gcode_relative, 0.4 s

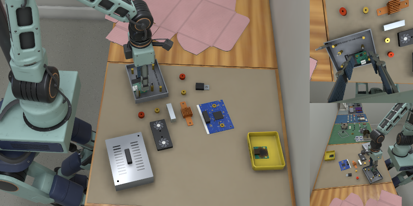R 317 143 63, 0 0 -100, 30 -96 0, 48. Base. Camera 417 -712 1176, -4 56 -82, 100 6 -1

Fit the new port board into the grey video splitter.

G91 G1 X-1.0 Y-1.9 Z-2.0 A2.5 B-0.5 C0.5 S47.5
